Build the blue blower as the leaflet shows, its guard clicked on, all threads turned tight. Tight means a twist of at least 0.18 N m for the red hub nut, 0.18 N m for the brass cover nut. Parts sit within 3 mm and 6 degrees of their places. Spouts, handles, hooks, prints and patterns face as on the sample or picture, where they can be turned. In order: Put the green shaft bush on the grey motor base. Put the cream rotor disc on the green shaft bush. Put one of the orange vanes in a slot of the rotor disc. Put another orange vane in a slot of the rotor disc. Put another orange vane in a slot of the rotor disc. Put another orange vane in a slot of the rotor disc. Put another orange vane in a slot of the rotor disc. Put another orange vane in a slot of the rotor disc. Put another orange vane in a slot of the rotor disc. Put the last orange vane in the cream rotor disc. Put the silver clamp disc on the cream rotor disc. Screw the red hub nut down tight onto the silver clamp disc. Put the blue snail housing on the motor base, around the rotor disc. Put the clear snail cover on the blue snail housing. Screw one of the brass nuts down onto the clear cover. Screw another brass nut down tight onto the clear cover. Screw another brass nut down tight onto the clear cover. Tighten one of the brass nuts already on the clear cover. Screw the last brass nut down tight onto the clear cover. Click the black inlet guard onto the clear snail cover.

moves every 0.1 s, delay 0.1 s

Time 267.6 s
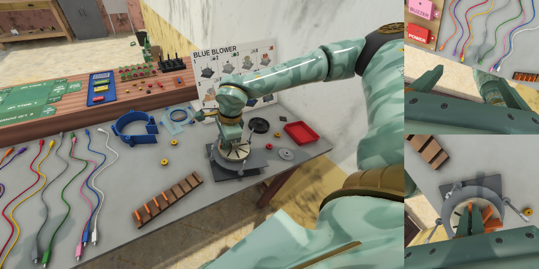C547 R520612336501600500478500597004e587531331 L378563264500600501585500553110e373533196 E469547

R500500500500500500512
hold
hold
hold
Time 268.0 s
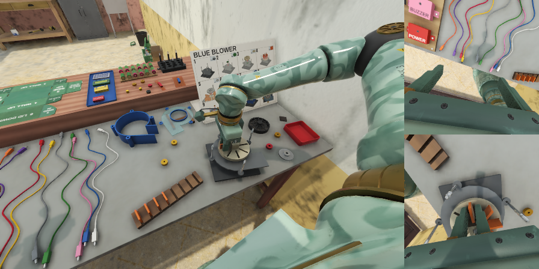C547 R520612336501600500478501597016e587531331 L378563264500600501585500553110e373533196 E469547

R501493500
R501481500
R496471496499503500500
R489466491499507500500
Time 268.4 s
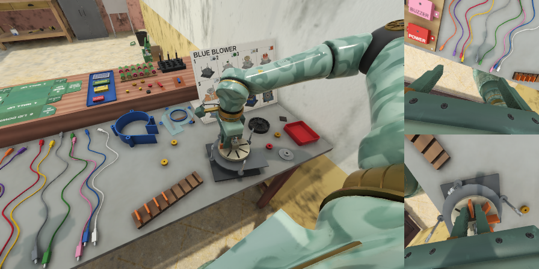C547 R520607336501600499478501598016e588530330 L378563264500600501585500553110e373533196 E469547

R478472482500514500500
R464483471500524500500
R455494464500530500500e453493516
R453505462500531500500e445497516
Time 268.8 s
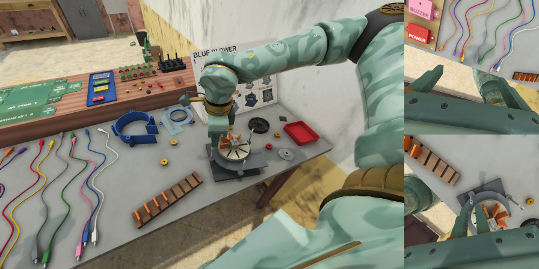C547 R508597327501600500506500600016e580525332 L378563264500600501585500553110e373533196 E469547

R454514462500531500500
R455521464499531501500
R456527465499529501500
R459533467500527501500
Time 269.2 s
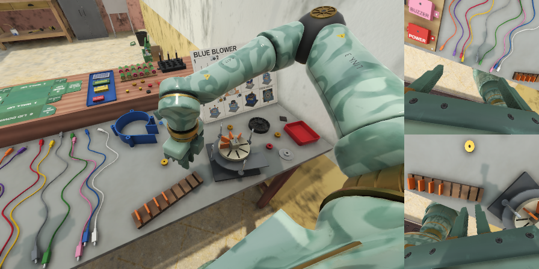C547 R488604310501600499550500587016e555527338 L378563264500600501585500553110e373532196 E469547

R464534471500524501500
R472532477500519501500
R481525485500513501500
R489517491500508501500
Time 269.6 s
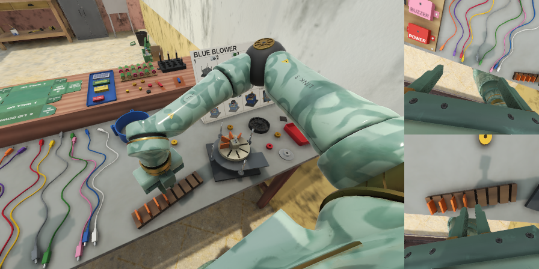C547 R474617299501600499575499566016e534539336 L378563264500600501585500553110e373532196 E469547

R495509495500504501500
R498504498
hold
hold
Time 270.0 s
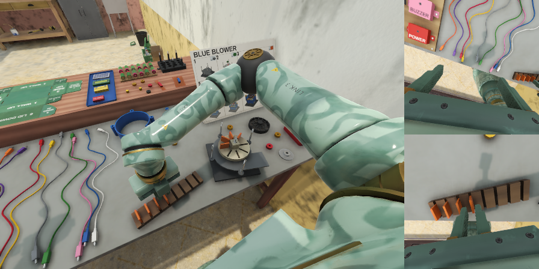C547 R472621297501600499579500562016e530543335 L378563264500600501585500553110e373532196 E469547

hold
R501505500500499500500
R501511499
R501514500500499500500
R500514500
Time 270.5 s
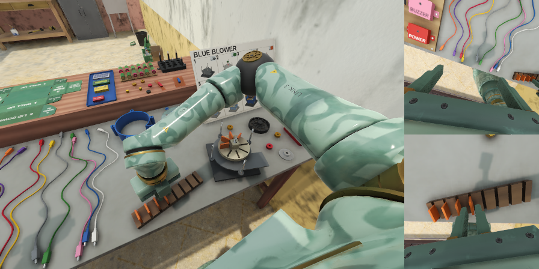C547 R472623297501600499578500563016e529545335 L378563264500600501585500553110e373532196 E469547

R500511499
R500507500
hold
hold
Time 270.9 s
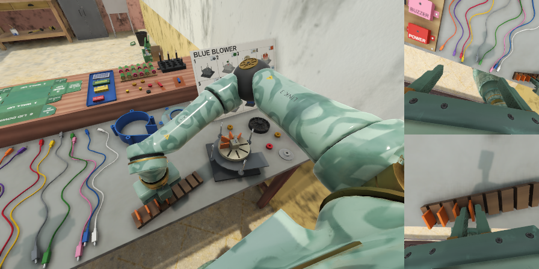C547 R472628297501600499578500563016e529548335 L378563264500600501585500553110e373532196 E469547

R501499499500500500484
hold
R500500500
R500500500
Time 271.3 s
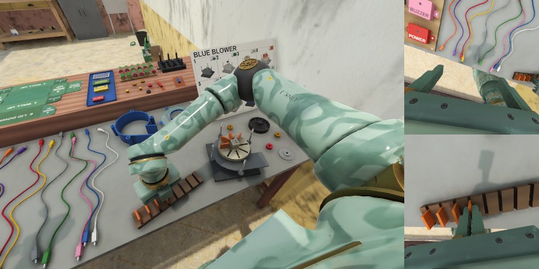C547 R472628297501600499578500563004e529548335 L378563264500600501585500553110e373532196 E469547

hold
hold
R500489500
R502477501500499500500
R512469507500494501500
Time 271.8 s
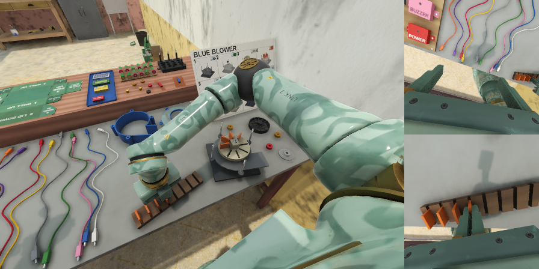C547 R472627297501600499578500563004e529547335 L378563264500600501585500553110e373532196 E469547

R525466514500489501500
R537464522500483501500
R544465528500479501500
R548468531500477502500
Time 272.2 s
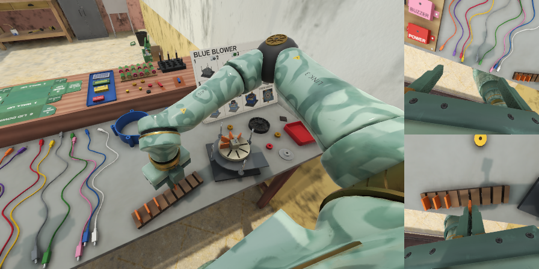C547 R482612303499600499566501575004e543536338 L378563264500600501585500553110e373533196 E469547

R551470532500476502500
R552473532501476501500
R553475533501475501500
R553480533501475502500e567497471
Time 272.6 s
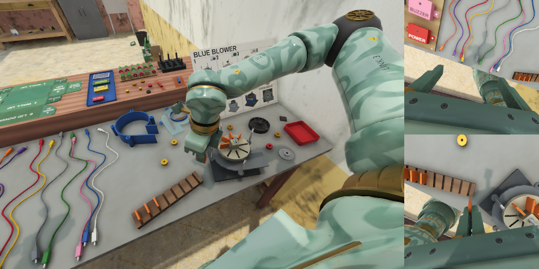C547 R503599317495600499536503593004e574527335 L378563264500600501585500553110e373533196 E469547

R555484534501474502500
R555491534502474502500
R553501533502475501500
R541516525502481500500
